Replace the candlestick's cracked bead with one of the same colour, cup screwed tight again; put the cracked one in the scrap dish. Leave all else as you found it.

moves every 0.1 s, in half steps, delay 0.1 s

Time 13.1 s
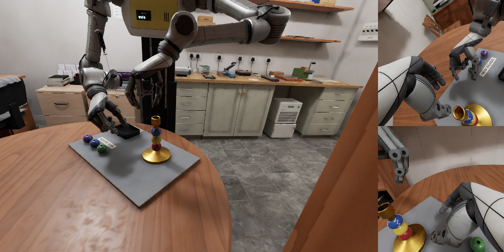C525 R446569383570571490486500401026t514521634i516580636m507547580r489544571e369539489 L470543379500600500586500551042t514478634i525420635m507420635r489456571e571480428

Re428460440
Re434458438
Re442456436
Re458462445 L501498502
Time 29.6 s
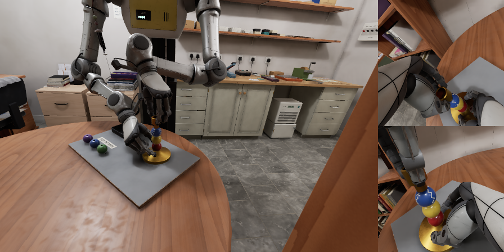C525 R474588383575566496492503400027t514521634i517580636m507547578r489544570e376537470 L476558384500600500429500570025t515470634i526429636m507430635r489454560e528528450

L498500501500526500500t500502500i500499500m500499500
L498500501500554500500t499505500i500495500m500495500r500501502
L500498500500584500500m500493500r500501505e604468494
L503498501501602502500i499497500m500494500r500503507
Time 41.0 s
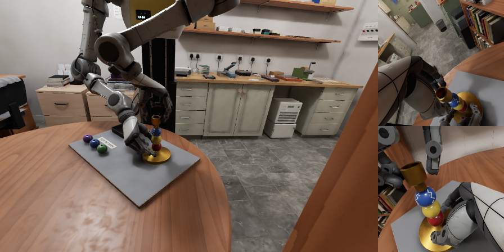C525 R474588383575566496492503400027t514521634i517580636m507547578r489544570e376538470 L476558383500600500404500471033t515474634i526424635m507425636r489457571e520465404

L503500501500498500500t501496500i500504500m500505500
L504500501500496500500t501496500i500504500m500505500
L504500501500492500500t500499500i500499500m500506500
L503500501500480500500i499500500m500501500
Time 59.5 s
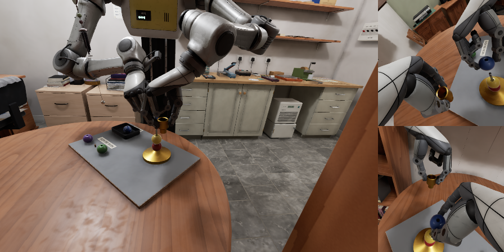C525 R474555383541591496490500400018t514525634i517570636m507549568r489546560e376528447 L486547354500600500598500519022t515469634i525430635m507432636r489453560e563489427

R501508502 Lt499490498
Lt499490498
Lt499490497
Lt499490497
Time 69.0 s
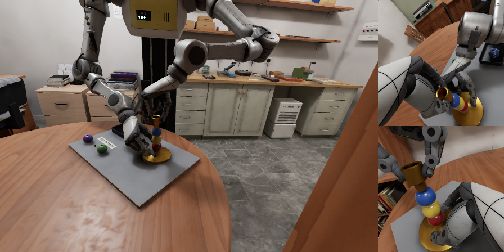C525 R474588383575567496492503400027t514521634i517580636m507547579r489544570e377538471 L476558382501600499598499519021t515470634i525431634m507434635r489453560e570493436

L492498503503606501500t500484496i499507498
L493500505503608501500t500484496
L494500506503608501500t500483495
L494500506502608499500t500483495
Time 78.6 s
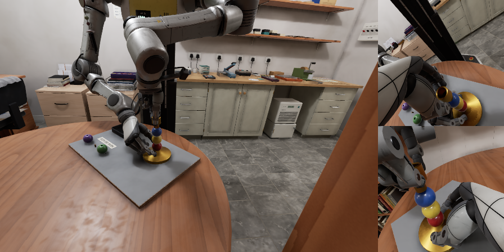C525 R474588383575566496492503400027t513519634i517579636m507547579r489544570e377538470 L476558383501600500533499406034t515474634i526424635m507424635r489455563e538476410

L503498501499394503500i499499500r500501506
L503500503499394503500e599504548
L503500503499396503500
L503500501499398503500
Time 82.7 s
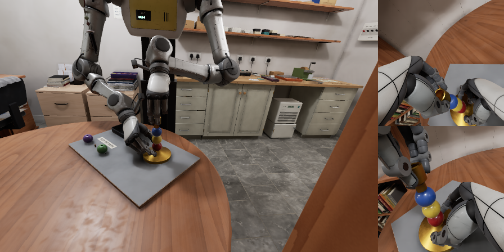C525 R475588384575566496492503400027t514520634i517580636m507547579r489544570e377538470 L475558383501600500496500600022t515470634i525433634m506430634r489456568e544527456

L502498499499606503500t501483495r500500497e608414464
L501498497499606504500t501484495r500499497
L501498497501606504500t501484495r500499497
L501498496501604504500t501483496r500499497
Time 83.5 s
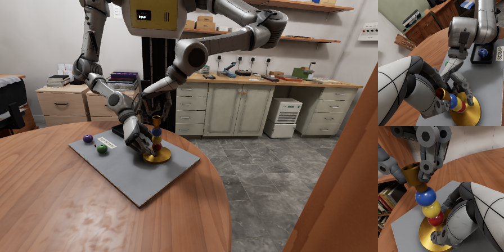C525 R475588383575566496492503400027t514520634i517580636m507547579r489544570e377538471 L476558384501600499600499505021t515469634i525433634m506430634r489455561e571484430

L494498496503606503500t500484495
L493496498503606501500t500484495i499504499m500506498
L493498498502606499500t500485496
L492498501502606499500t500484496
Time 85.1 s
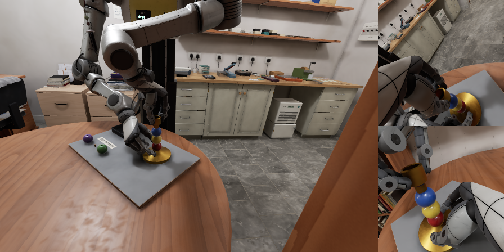C525 R474588383575566496492503400027t513519634i517579635m507547579r489544570e377538471 L477558383500600500450500414022t515469634i525432634m507429635r489454560e525473407

L495498504500498500500t500501500i500499500m500499500
L494498502500496500500
L494498500500492500500m500499500
L498500501500484500500t500501500i500500499
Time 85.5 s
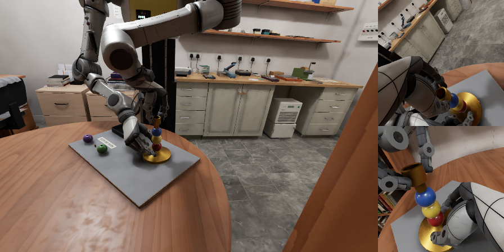C525 R474588383575566496492503400027t514520634i517580636m507547579r489544570e377538471 L476558383500600500451500413026t515470634i526430635m507428635r489454560e525474407

L500500500500470500500t500502500i500499500m500498500
L500500500500440500500t499504500i499497500m500496500
L501500502500412500500m500497500e548510511
L503498501501398502500
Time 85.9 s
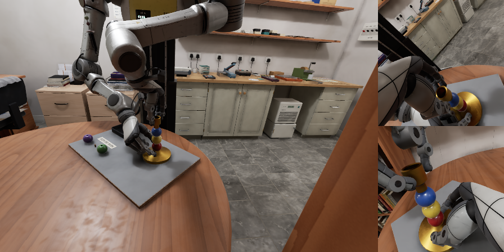C525 R474588383575566496492503400027t514520634i517580636m507547579r489544570e377538471 L475558383501600500483500401032t515473634i525426635m507425635r489454560e528475408

L504498501499396503500i500499500r500501504
L504500501499396503500t500501500i501499500r500501506e593510531
L503500501501394502500i501498500m500499500r500501506
L503498501501394502500r500501506
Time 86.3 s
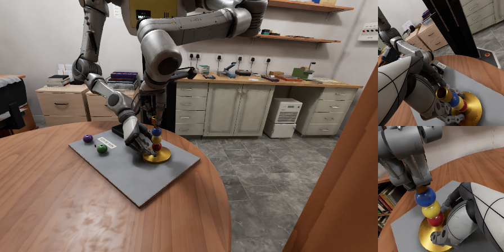C525 R474588383575566496492503400027t514520634i517580636m507547579r489544570e377538471 L476558383501600499557499418034t514475634i526425635m507424635r489455565e545477413

L503498501499394503500r500501505e592500544
L503500503498396501500r500501503
L503500503499398503500e574516555
L498500507499402503500e561578583
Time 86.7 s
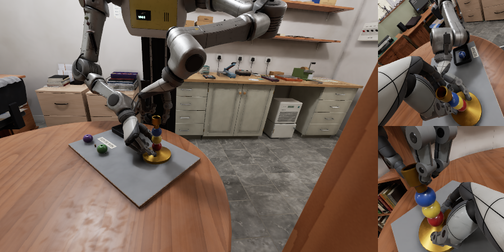C525 R474588383575566496492503400027t514520634i517580636m507547579r489544570e377538471 L476558383502600500598498482035t514475634i526424635m507423635r489456571e564477422

L498498507497402503500e537620601
L499500504496398501500r500500501
L499500503496394501500
L496500501496394501500
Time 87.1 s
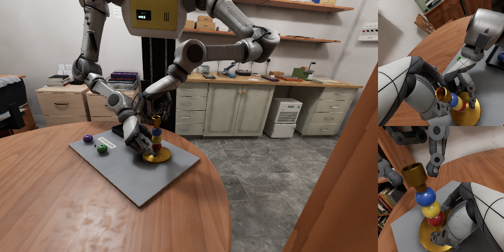C525 R474588383575566496492503400027t514520634i517580636m507547579r489544570e377538471 L476558384501600501584499554035t514475634i526424635m507423635r489456571e572496440

L498500501497394499500
L498500501497394499500
L496500501497394497500
L496500501499392496500
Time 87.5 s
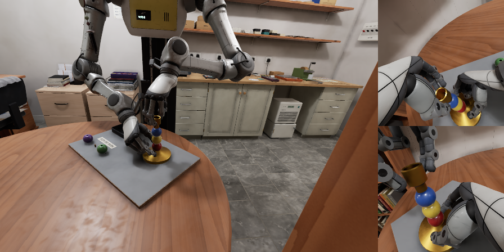C525 R474588383575566496492503400027t514520634i517580636m507547579r489544570e377538470 L476558383498600501522499598035t514475634i526424635m507423635r489456572e558520455

L496498501499394496500e369552512
L497498503499394496500e375530495
L499498503499394496500e376514486
L499498503499424496500
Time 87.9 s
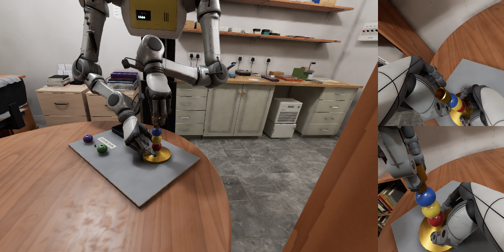C525 R474588383575566496492503400027t514520634i517580636m507547579r489544570e377538470 L476558383498600500446499584035t514475634i526424635m507423635r489456572e532532459

L497498503501468496500
hold
hold
Li500499500
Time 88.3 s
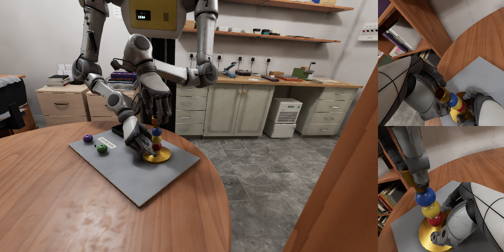C525 R474588383575566496492503400027t514520634i517580636m507547579r489544570e377538470 L476558384500600500427500569035t514475634i526424635m507423635r489456572e520533458

L502498499500502500500t501497500i500502500m500504500
Lt501496500
L502500499500502500500i500503500m500504500
L502500499500504500500t500497500i500503500m500504500
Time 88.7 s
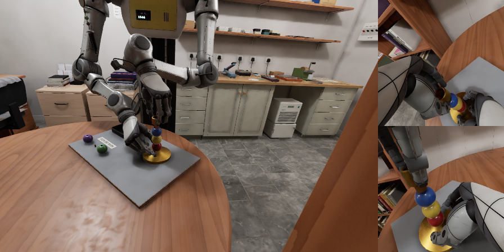C525 R474588383575566496492503400027t514520634i517580636m507547579r489544570e377538470 L476558383500600500428500569030t515472634i526425635m507427635r489456572e520532457

L504498499500504500500t500497500m500505500
L504498501500504500500t500497500i500503500m500499500
L503500501500506500500t500501500i500503501
L502500499500516500500i500503501
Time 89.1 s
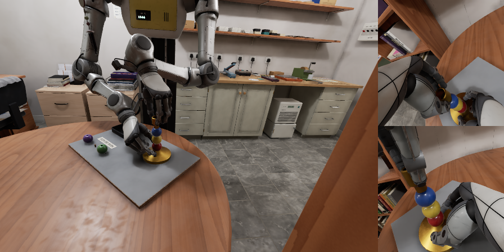C525 R474588383575566496492503400027t514520634i517580636m507547579r489544570e377538470 L476558383500600500430500572026t515471634i526429635m507428635r489456572e521532457

L502498499500532500500t500501500i500504500
L502500499498562501500i500506500e582488497
L500500500501590502500i500506500
L503500501501604502500t500495499i499501499m500502499r500500499e628460491
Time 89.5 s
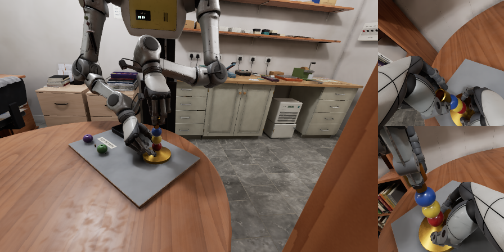C525 R474588383575566496492503400027t514520634i517580636m507547579r489544570e377538470 L476558383501600500459501591027t515473634i526434636m507427635r489456572e531531457

L501498502501606502500t501487497i499502498m499505498r500500497
L501498502501606502500t502481495i499505497m499507497
L501498502501606502500t501482496i499507498r500500497e610414464
L502498499501606504500t501483496m500505499r500500497
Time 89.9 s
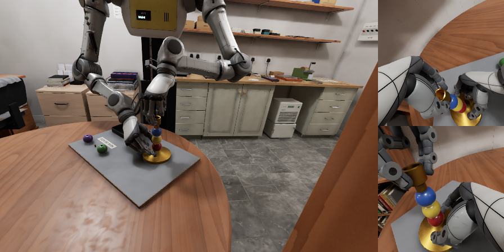C525 R474588383575566496492503400027t514520634i517580636m507547579r489544570e377538470 L475559383502600500535499594022t515470634i526434635m506431633r489456569e556521454

L501498497501606504500t501484496r500500497
L499498498501606504500t501483495r500500497
L499498498501604504500t501483495r500499497
L501498497503602501500t501483495r500499497e488376405
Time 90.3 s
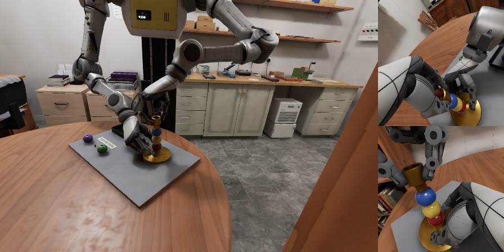C525 R475588383575566496492503400027t514520634i517580636m507547579r489544570e377538470 L476559384501600500591499541021t515470634i526435635m507431634r489456565e571497440

L501498496503600501500t501483495m500504499r500499497
L499498496503602501500t501483496
L497496499503604501500t500484496r500499498
L496496499503606501500t500484496
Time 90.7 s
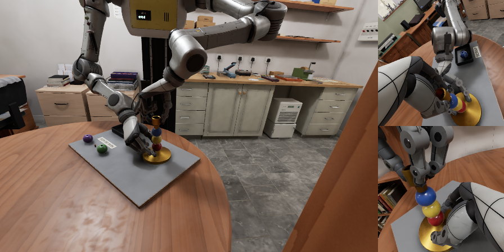C525 R475588383575566496492503400027t514521634i517580636m507547579r489544570e377538471 L476559384501600499595499468022t515470634i526434635m507430634r489455561e566478423

L496498499503608501500t500484496r500499499
L494498500502608499500t500484496
L494496502499606498500t500484496m500506498e396488458
L494498502499606498500t500484496
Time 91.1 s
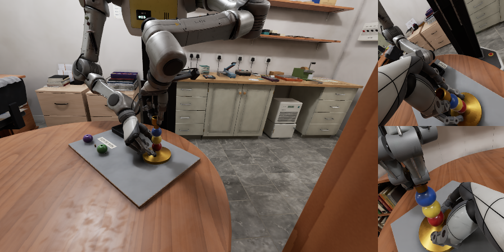C525 R474588383575566496492503400027t514520634i517580636m507547579r489544570e377538471 L477559384499600499544500410022t515470634i526434635m507430634r489454560e547478414

L494498502501606497500t500484496
L495498504501606497500t500484496e416486478
L495498504499602498500t500484495
L495496504499568498500t500484495
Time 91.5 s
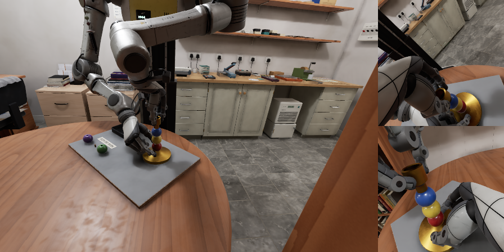C525 R474588383575566496492503400027t514520634i517580636m507547579r489544570e377538471 L477559383499600500469499405022t515470634i526434635m507430634r489454560e530475408

L495498504501526497500t500484495
L495498504502506499500t500485495
Lt500485495i498508497m499506497
Lt500485496
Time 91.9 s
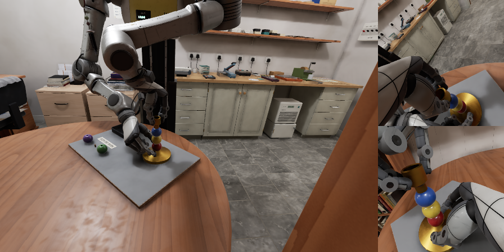C525 R474588383575566496492503400027t513520634i517579635m507547579r489544570e377538471 L477559383500600500450500414022t515469634i526433635m507430634r489454560e525474407

Lt500488497i499506498m499505498
Lt500495499i500503500m500502500
L494496502498498501500t500501500i500500501m501500500
L494498502498496501500i500499500m501499500
L496498499500492500500t500501500
L497498499500484500500t500501500i499500499m500499500
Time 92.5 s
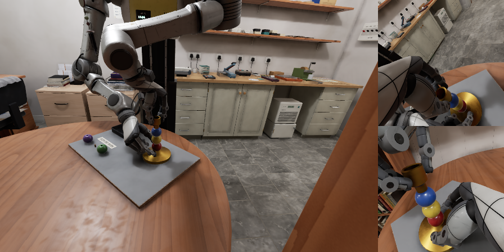C525 R474588383575566496492503400027t514520634i517580636m507547579r489544570e377538471 L476558383500600500452500412025t515471634i527431636m507428635r489454560e525474407

L500498500500470500500t500503500i499499499m500498500
L501500502500442500500t499505500i499495499m500495500r500501503
L501500502501412502500t499503500i499493499m499495500r500501506e548510511
L503500501501398502500i499494499m499497500r500501506
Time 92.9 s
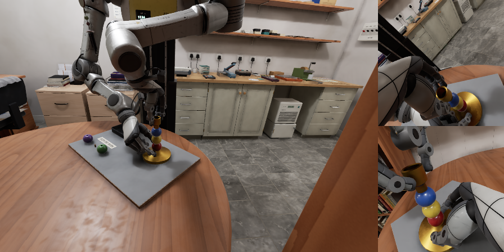C525 R474588383575566496492503400027t514520634i517580636m507547579r489544570e377538471 L475558383500600500483500402033t514474634i526426635m507424635r489455562e528475408

L504498501501394502500i500498500r500501506
L504500501501394502500m500501500r500501505e591510530
L504500501501394502500i500501501
L503498501498396501500r500501502
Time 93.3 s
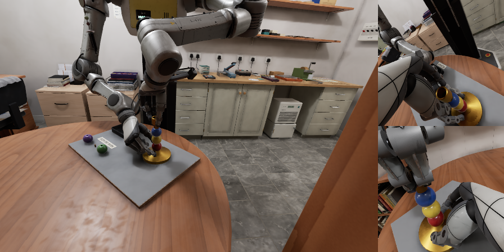C525 R474588383575566496492503400027t514520634i517580636m507547579r489544570e377538471 L476558383501600500558500418036t514475634i526422635m507423635r489456570e545477413

L503498503498396501500i500501500
L503500503499396503500e585500549
L503502503499398503500e574514555
L498500507499398503500e558576581
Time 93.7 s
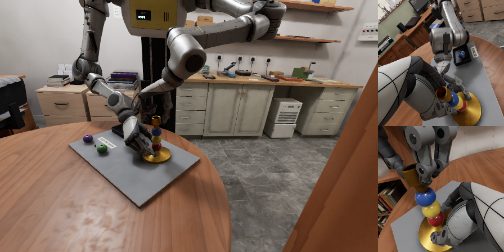C525 R474588383575566496492503400027t514520634i517580636m507547579r489544570e377538471 L476558383502600500598498482036t514475634i526424635m507424635r489457571e564478422

L496498508497396503500e536624604
L499498504497394503500
L499500503496394501500
L496502501496394499500
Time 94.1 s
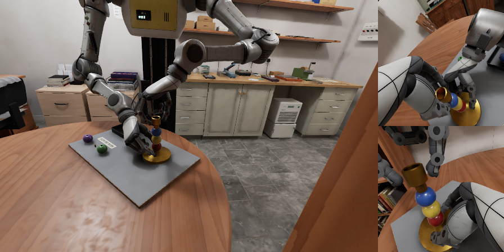C525 R474588383575566496492503400027t514520634i517580636m507547579r489544570e377538471 L476558384500600502583499555035t514475634i526424635m507424635r489457571e572498441

L498500501497394499500
L498500501497394499500
L498500501497394497500
L499500503499394496500
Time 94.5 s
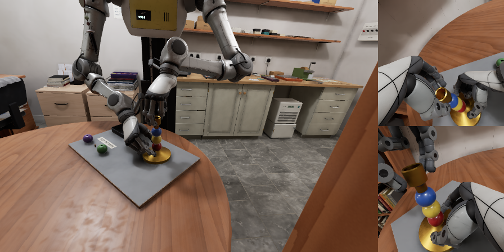C525 R474588383575566496492503400027t514520634i517580636m507547579r489544570e377538470 L476558383499600501520499598035t514475634i526424635m507424635r489457571e557521455

L497498503499394496500e367550513
L496498501499392496500e373528493
L496498501499396496500
L499498503499430496500e414504490
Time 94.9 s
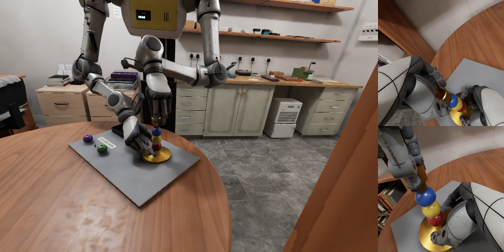C525 R474588383575566496492503400027t514520634i517580636m507547579r489544570e377538470 L476558383498600500444499583035t514475634i526424635m507424635r489457571e531532459

L498498505501472496500
L501498502501494497500
hold
hold
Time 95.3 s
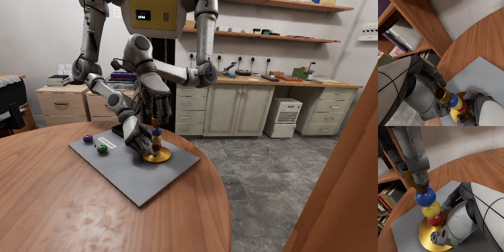C525 R474588383575566496492503400027t514520634i517580636m507547579r489544570e377538471 L476558383500600500427500568035t514475634i526424635m507424635r489457571e520533458

Lt501497500i500504500m500504500
L501500502500502500500t501496500
L503500501500504500500i500504500m500504500
Lt500497500i500504500m500501500
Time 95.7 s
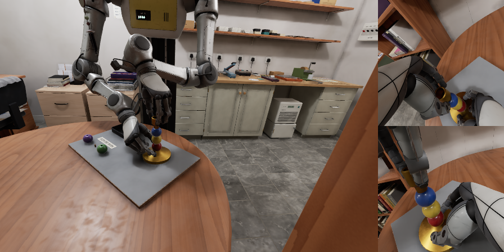C525 R474588383575566496492503400027t514520634i517580636m507547579r489544570e377538470 L476558383500600500428500569029t515472634i526427635m507427635r489457571e520533458

L502498499500504500500t500497500i500504500m500499500
L502498499500506500500t500497500i500505500
L502500499500516500500t500501500i500501500m500500501
L502500499500530500500t500495499i499502499m500503499r500500499
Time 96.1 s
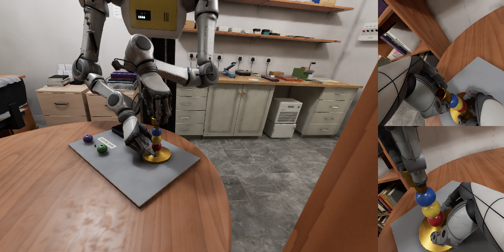C525 R474588383575566496492503400027t514520634i517580636m507547579r489544570e377538470 L476558383500600500431500572026t515470634i526431636m507426635r489457571e521533458

L504498499498556501500t501490498i499503499m500505499r500500497e573490498
L502500499499586503500t501489497i499504498m500505498
L502500499501602502500t501487497i499504499r500500497e626464492
L504498499501606502500t501486496i499504499m500504499r500500497
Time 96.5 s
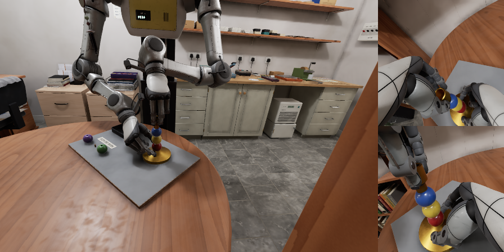C525 R474588383575566496492503400027t514520634i517580636m507547579r489544570e377538470 L476559383500600500473500596023t515470634i525432635m507430634r489457568e535531458

L502498499501606502500t501484496i500505499m500504499r500500497
L502498499499606503500t501483495r500499497e611420466
L501498497499606503500t501484495r500499497
L499498498501606504500t501484495r500499497
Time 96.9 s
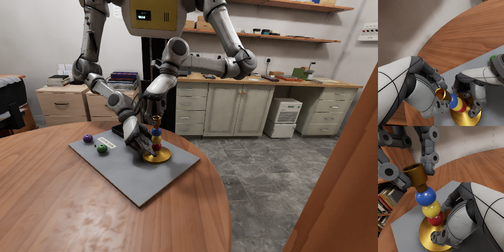C525 R474588383575566496492503400027t514520634i517580636m507547579r489544570e377538470 L476559383501600500550500587022t515469634i526432635m507430634r489456564e560518453

L499498498503604503500t501484495r500499497
L499498498501604504500t501483496
L499498498501602502500t501484496r500499498
L499498496503600501500t501484496r500498499e465402413
